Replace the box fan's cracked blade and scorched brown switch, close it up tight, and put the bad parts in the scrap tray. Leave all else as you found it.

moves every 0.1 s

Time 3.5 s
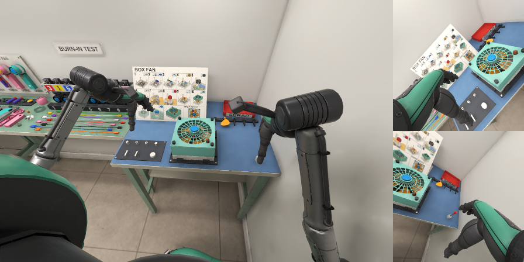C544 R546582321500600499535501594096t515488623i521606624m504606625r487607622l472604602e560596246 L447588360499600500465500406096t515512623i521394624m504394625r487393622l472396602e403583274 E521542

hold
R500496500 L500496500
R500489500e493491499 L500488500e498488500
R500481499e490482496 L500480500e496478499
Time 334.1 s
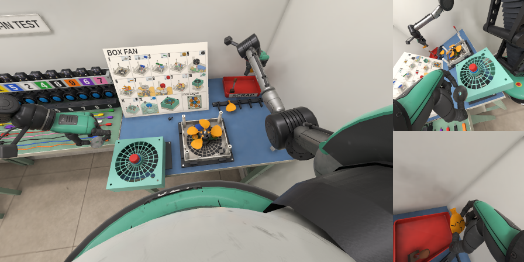C559 R567623406515599507566485573027t517518607i516576608m506545565r490541558l478541552e560580300 L416614307500600500404500471023t517479607i517428609m506455563r490457556l478459551e374532230 E485559

R506541502
R501541501
R499536500
R500527499
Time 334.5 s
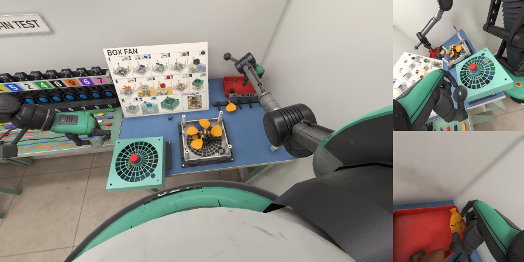C559 R569640406516599507566484573027t517518607i516576608m506545565r490541558l478541552e558579302 L416614307500600500404500471023t517479607i517428609m506455563r490457556l478459551e375532230 E485559

R500515500500501501500
hold
Li501508496
R500499499
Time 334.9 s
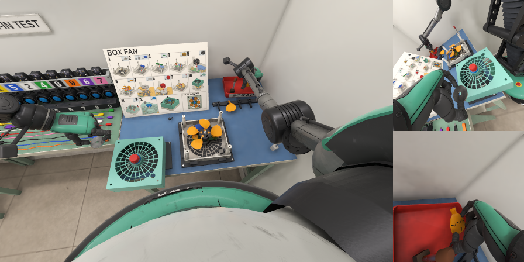C559 R569644407515599507567485573027t517518607i516576608m506545565r490541558l478541552e557577303 L416614307500600500404500471023t517479607i516428609m506455563r490457556l478459551e375532230 E485559

hold
hold
hold
hold
R500506500
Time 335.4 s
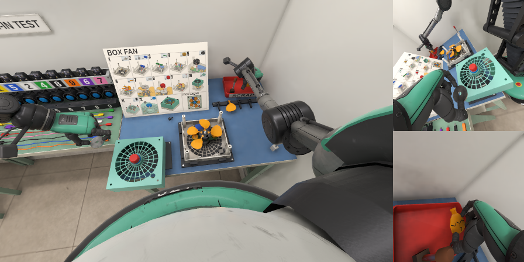C559 R569644406515599507567485573027t517518607i516576608m506545565r490541558l478541552e558578303 L416614307500600500404500471023t517480607i516428608m506455563r490457556l478459551e375532230 E485559

R499513500
R499516500
R499515501
R500515500
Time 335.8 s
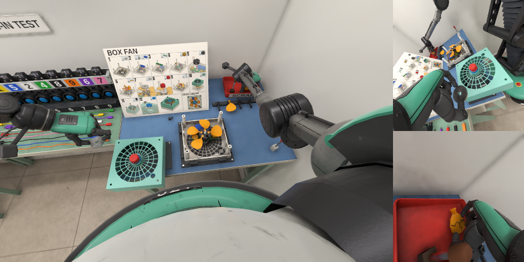C559 R569650407515599507567485573027t517518607i516576608m506545565r490541558l478541552e555574306 L416614307500600500404500471023t517480607i516428608m506455563r490457556l478459551e375532230 E485559

R500514500
R500508500
hold
hold
hold
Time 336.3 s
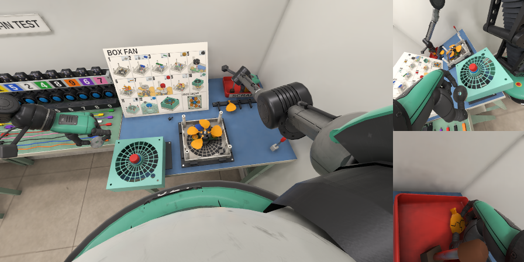C559 R569653407515599507567485573027t517518607i516576608m506545565r490541558l478541552e553570310 L416614307500600500404500471023t517480607i516428608m506455563r490457556l478459551e375532230 E485559

R500500500500501500500t500502500i500498499
Rt501500500i500499500
Rt500499500i500501500
R500500499t499498500i500502500
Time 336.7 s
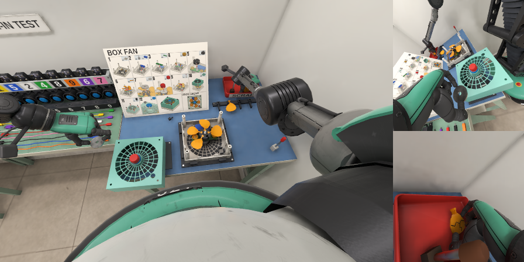C559 R569653407515599507567485573028t517518607i516576608m506545565r490541558l478541552e552567311 L416614307500600500404500471023t517480607i516428608m506455563r490457556l478459551e375532230 E485559

Rt499497501i500503500
R501498500t499497502i499503502
R500490500t499496504i499503503
R500480500t500498502m500500501r500500501l500500501
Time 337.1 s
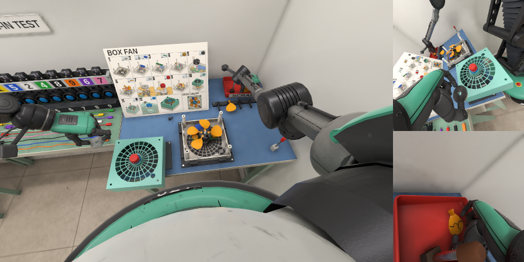C559 R568652407515599507567485572034t515514609i515580610m506545565r490541558l478541552e554571308 L416614307500600500404500471023t517480607i516428608m506455563r490457556l478459551e375532230 E485559

R500470499500499500500i500500501m500499505r500500503l500500503 Lt499494498
R500457500m500500506r500500504l500499503
R499449498m500500506r500500504l500500503
R496447496m500499504l500500502
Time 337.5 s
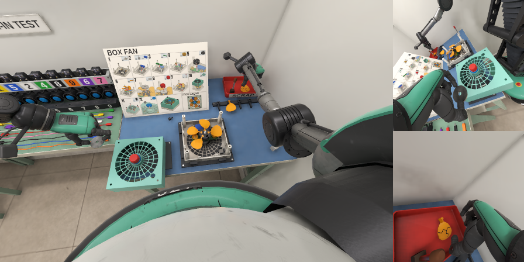C559 R568635406515599507567485573034t516513610i515581611m506544571r490541562l478540556e559579301 L416614307500600500404500471023t516479607i516428608m506455563r490457556l478459551e374532230 E485559

R491455488500505501500m500499503r500500502
R482472475499515504500r500500502l500500501
R473488463498523507500m500500501l501500501e491508491
R469496458498526508500e494508491
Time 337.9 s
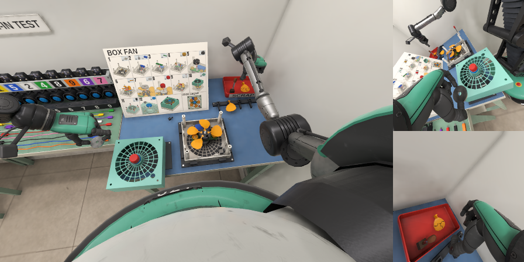C559 R561622396510599504580489559034t516513610i515580611m506543574r490541564l478541558e557584297 L416614307500600500404500471023t516479607i516428608m506455563r490457556l478459551e375532230 E485559

R469500457498527508500r500499501e492507491
R469502456498526508500l500499501e485508490
R471504460498524507500r500499501e481508489
R477513469498519505500
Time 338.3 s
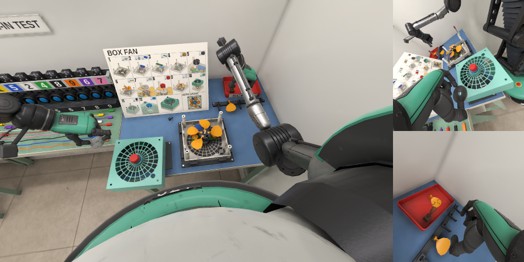C559 R549622378500600501597500525034t516513610i515580611m506543574r490540566l478540559e552588291 L416614307500600500404500471023t516479607i516428608m506455563r490457556l478459551e374532230 E485559

R485521480498513504500l501500501
R492528490499507502500
R497531497l501500501
R500530499
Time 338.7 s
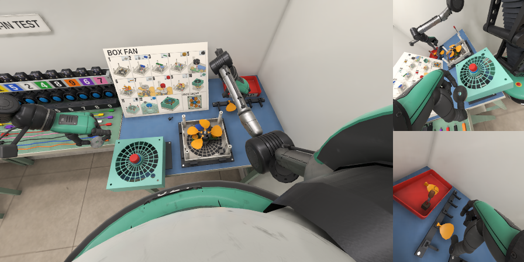C559 R544633372497600500599503513034t516513610i515580611m506543574r490540566l479540559e548589288 L416614307500600500404500471023t516479607i516428608m506455563r490457556l478459551e375532230 E485559

R500523500
R500511500
R500502500
hold
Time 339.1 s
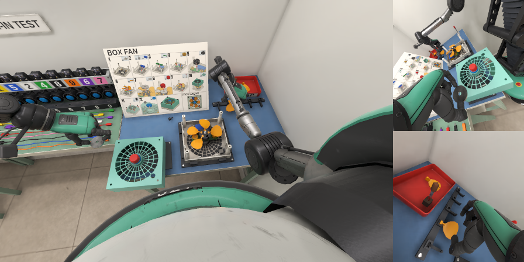C559 R544639372497600500599503513034t516513610i515580611m506543574r490540566l479540560e548590288 L416614307500600500404500471023t516479607i516428608m506455563r490457556l478459551e375532230 E485559

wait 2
Rt500504497i501496497
Rt501510497i501490497
Rt501511497i501489497
Rt501510499i501490499
